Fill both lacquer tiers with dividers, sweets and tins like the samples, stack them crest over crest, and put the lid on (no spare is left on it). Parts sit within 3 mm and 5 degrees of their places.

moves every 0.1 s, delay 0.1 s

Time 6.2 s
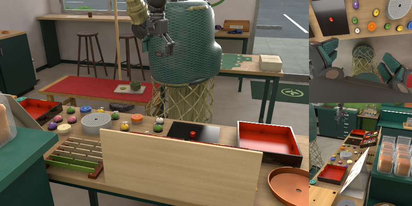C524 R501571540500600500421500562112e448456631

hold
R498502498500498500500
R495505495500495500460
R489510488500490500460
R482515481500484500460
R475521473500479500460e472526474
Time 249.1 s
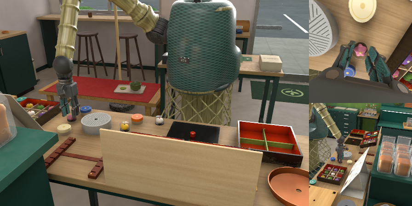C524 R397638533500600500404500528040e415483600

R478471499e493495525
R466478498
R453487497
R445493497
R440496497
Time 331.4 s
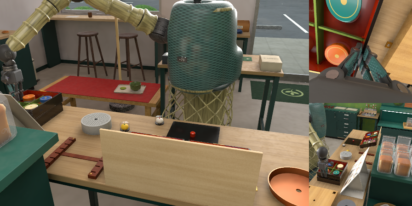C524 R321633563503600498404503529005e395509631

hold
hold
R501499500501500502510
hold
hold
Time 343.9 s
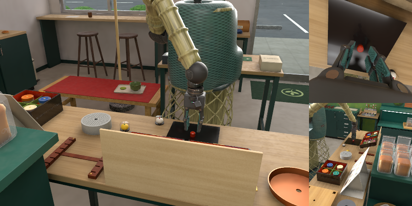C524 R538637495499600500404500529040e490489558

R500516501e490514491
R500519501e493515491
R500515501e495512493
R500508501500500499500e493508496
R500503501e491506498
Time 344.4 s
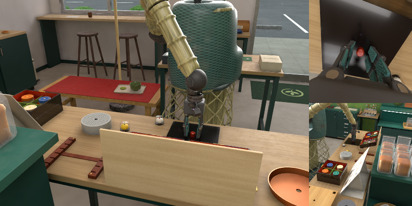C524 R538644495500600500404500530040e486495554

R500502500500499500473e491506498
R500501500e495504499
Re498501500
hold
R500498500
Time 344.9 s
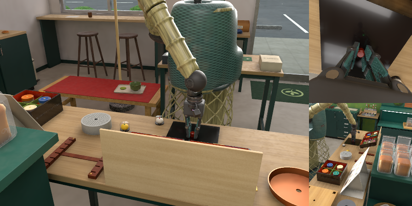C524 R538645495500600500404500529019e483498553

R500493500
R500486500
R499475501500501500490
R496468502
R489468505e482483517
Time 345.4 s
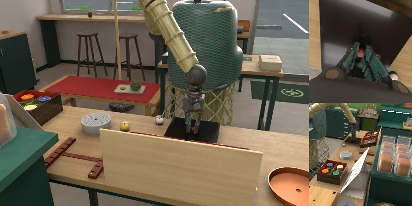C524 R538638495500600500404500529019e482494556

R480474510
R468482515
R458487520e468486524
R452491523e463488526
R448492524e463489528
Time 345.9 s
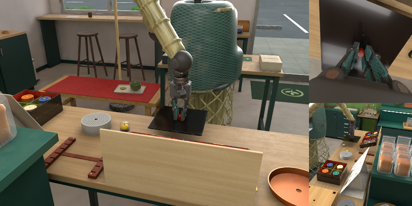C524 R522627503500600500404500529018e469485567

R448493525e463490530
R448493526e464491532
R448493525e465492533
R448493525e465494534
R447494525e465495536
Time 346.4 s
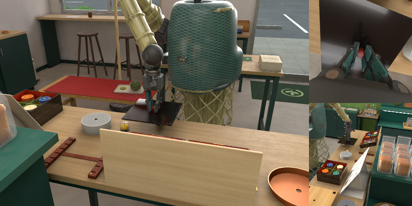C524 R494623516501600500404501529018e449480584

R447493525e466497538
R448493525e467498539
R448493525e469499540
R448493525e470501542
R447493525e471503543
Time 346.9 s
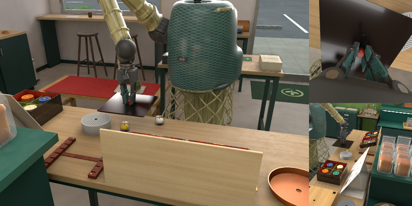C524 R463620531501600500404501529018e427479610

R447493525e473504544
R448493525e475505544
R448493525e477506544
R448493524e478508544
R448492524e480509544
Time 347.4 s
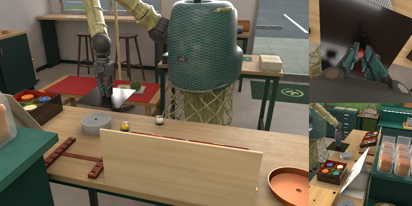C524 R437617543501600500404501529018e415481629

R447492524e483510543
R447493525e485511542
R448493525e486512541
R447492524e488512539
R447492524e490513537
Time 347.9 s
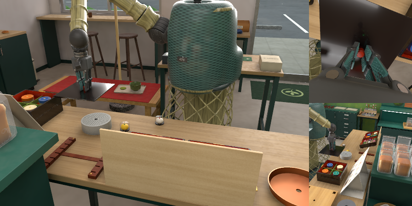C524 R409614557501600500404501529018e405488654

R447493524e491514534
R448493524e492514531
R453492521e494512527
R459493519501501501500e496511521
R471495513
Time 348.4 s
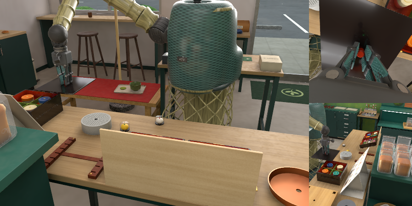C524 R382611569501600500404501529018e400496673

R483496507
R493496502
R498497500
hold
R500499500
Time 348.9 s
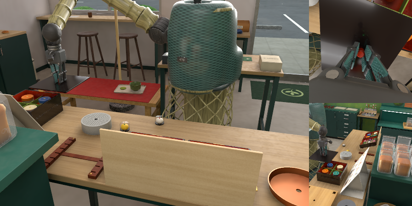C524 R376610572500600500405500530018e399498677

hold
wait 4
R501498499
hold
hold
hold
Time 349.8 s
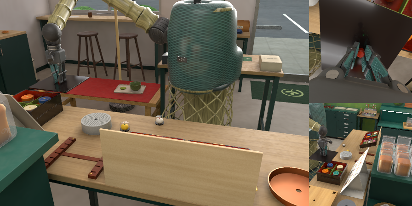C524 R376610572500600500405500530018e399497676

R498499498
R494500495
R488502489
R482503484500500499500
R474505480e491511477
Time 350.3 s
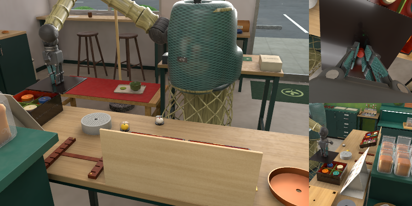C524 R372611569501600501405500530018e398498673

R468506476e490513472
R466507473500500500500e490514467
R466507472501500500500e491515465
R467506474501500500500
R469505476
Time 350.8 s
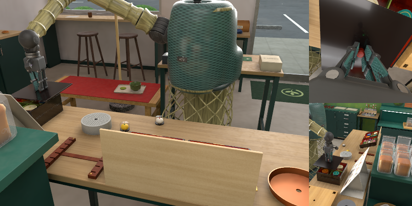C524 R354615556503600502405502530018e393505657

R475504480
R481503485500500500500
R489501491
R495502495
R499504498
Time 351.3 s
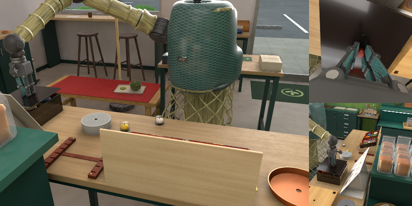C524 R343617547504600503405503530018e391511644

R500506500
R500504500
R499501499
R498499498
R498499498
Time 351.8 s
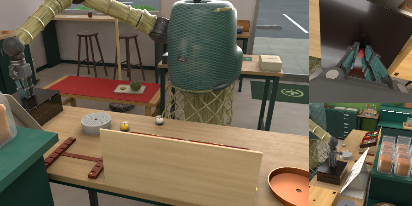C524 R342620547504600503405503530018e391512643

R500501499499500502500
R501503500498500504500
R502503500498500503500
R503502500
hold
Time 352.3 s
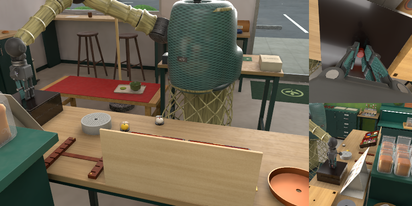C524 R342622547500600500405500530018e391512643

R502500500e499503501
Re498504501
hold
hold
hold
R501498500500500500500
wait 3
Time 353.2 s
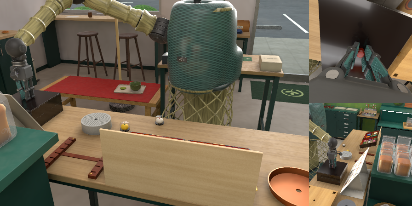C524 R342622547500600500405500530018e391513644

R501499500500500500531
hold
hold
hold
hold
R501495500
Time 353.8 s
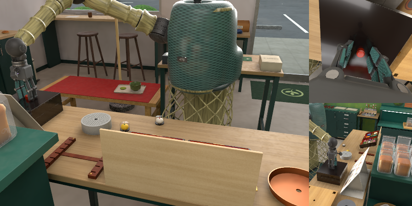C524 R342622547500600500405500530050e391513644

R502489500500500500530
R502478502
R503468505
R504462511e506484519
R507463519e506484527
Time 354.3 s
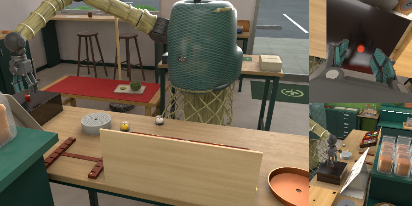C524 R343611549500600500405500530080e393507649

R509465529e506485536
R511466536e507485543
R511470537e508488543
R510474533e507492537
R507483523
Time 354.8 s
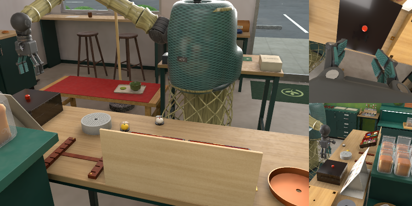C524 R348594565499600500405500530080e397500671

R505490514
R503496507
R501497502
hold
R501499500
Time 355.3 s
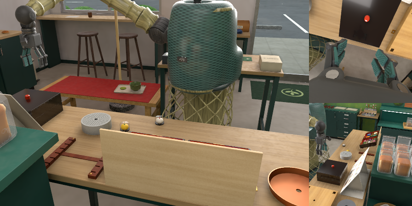C524 R349590571500600500405500530080e398499676

hold
hold
hold
hold
hold
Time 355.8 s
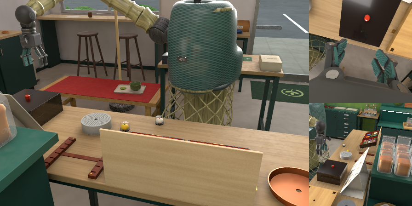C524 R349589571500600500405500530080e398499676

hold
hold
hold
hold
hold
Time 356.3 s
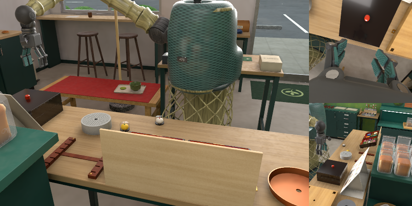C524 R349589571500600500405500530080e398499675

done
